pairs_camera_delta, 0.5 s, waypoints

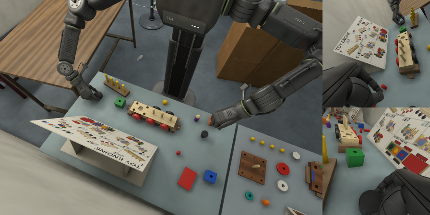R -353 -66 899, 35 27 90, 39 83 -40, 28, tips 13 10 104, 12 65 106, 6 36 62, -8 34 55, -18 33 50. L 216 59 654, -7 46 89, 97 -17 16, 0, tips 13 -37 103, 14 -46 106, 6 -37 57, -9 -35 51, -18 -34 46. Base. Camera 801, 6 -46 -89

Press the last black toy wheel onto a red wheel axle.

R: position x=+3 y=-7 z=-16 rotation rx=-0.7 ry=-1.6 rz=-0.4 grip=-17 thumb thumb_x=+0 thumb_y=+13 thumb_z=-1 index index_x=+1 index_y=-12 index_z=-1 middle middle_x=+0 middle_y=+0 middle_z=-5 ring ring_x=+0 ring_y=+0 ring_z=-4 little little_x=+1 little_y=+0 little_z=-3 | L: position x=+0 y=+0 z=+0 grip=+1 thumb thumb_x=+0 thumb_y=-3 thumb_z=-1 index index_x=+1 index_y=+4 index_z=-1 middle middle_x=+0 middle_y=+0 middle_z=-1 ring ring_x=+0 ring_y=+0 ring_z=+0 little little_x=+0 little_y=+0 little_z=+0 | base forward=+0 left=+0 turn_left=+0.0
